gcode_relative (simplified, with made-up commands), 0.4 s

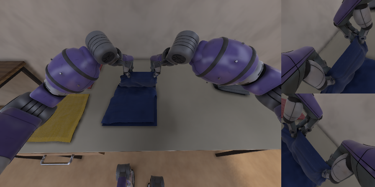R 558 -72 943, 9 0 -100, 92 37 8, 0, tips 17 39 124, 22 54 127, 3 48 126, -13 47 122. L 558 60 943, 9 0 -100, -92 38 -8, 0, tips 18 -37 124, 22 -54 127, 4 -50 127, -13 -47 121. Base. Head 0 52. Camera 174 0 1263, 62 0 -78, 0 -100 0

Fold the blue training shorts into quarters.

T1 G91 G1 X0.1 Y0.3 Z-0.1
M100 (base) -87.2 0.0 0.0
